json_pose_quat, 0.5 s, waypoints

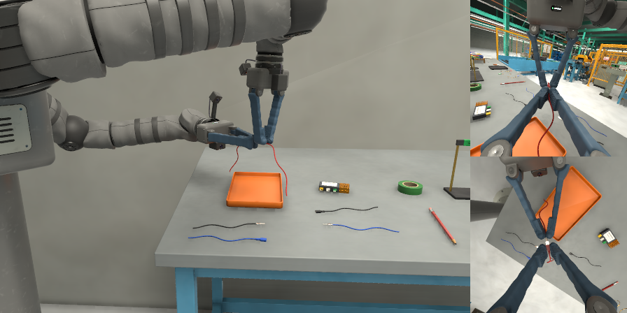R 572 -145 173, -8 -1 -100, 100 4 -8, 7. L 570 -105 158, 0 -100 0, -100 0 0, 0. Camera -83 -785 406, 63 72 -29, 75 -66 0
{"right": {"position": [0.572, -0.145, 0.173], "rotation": [0.026, -0.693, -0.720, 0.031], "gripper": 0.007}, "left": {"position": [0.570, -0.105, 0.158], "rotation": [0.500, 0.500, -0.500, 0.500], "gripper": 0.000}}

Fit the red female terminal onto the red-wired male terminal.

{"right": {"position": [0.572, -0.142, 0.174], "rotation": [0.029, -0.692, -0.721, 0.030], "gripper": 0.025}, "left": {"rotation": [0.499, 0.499, -0.502, 0.500]}}
